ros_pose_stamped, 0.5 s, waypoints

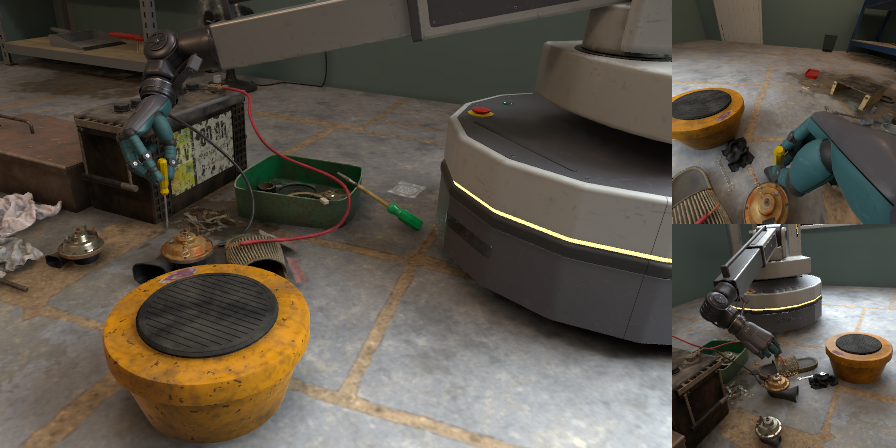R 769 -204 179, -26 47 -84, 89 46 -2, 7, tips 14 37 122, 23 60 122, 6 58 123, -8 29 64, -17 31 57. Camera 793 685 517, -31 -84 -45, -94 34 3
pose: {position: {x: 0.7694, y: -0.2040, z: 0.1787}, orientation: {x: -0.500, y: -0.819, z: -0.139, w: 0.244}}
gripper: {position: 0.0066}
thumb: {thumb_x: 0.0141, thumb_y: 0.0370, thumb_z: 0.1217}
index: {index_x: 0.0230, index_y: 0.0596, index_z: 0.1223}
middle: {middle_x: 0.0059, middle_y: 0.0576, middle_z: 0.1226}
ring: {ring_x: -0.0077, ring_y: 0.0290, ring_z: 0.0645}
little: {little_x: -0.0168, little_y: 0.0310, little_z: 0.0567}

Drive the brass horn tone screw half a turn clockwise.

pose: {position: {x: 0.7685, y: -0.2041, z: 0.1707}, orientation: {x: -0.504, y: -0.816, z: -0.142, w: 0.244}}
gripper: {position: 0.0000}
thumb: {thumb_x: 0.0163, thumb_y: 0.0546, thumb_z: 0.1140}
index: {index_x: 0.0218, index_y: 0.0498, index_z: 0.1193}
middle: {middle_x: 0.0056, middle_y: 0.0497, middle_z: 0.1189}
ring: {ring_x: -0.0079, ring_y: 0.0293, ring_z: 0.0631}
little: {little_x: -0.0162, little_y: 0.0311, little_z: 0.0575}
